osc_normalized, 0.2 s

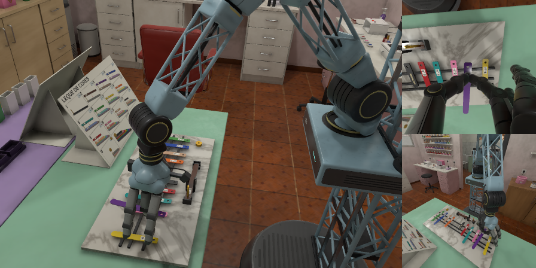R 617 335 98, 1 0 -100, 12 99 0, 0, tips 0 -11 175, 30 98 175, 0 8 178, -30 99 175. Camera 421 944 778, 10 -82 -56, -99 -15 5

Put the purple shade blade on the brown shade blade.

[-0.068, -0.150, 0.090, 0.012, 0.005, -0.349, 1.00, 0.000, 0.000, 0.000, 0.000, 0.000, 0.000, 0.000, 0.000, 0.000, 0.000, 0.000, 0.000]
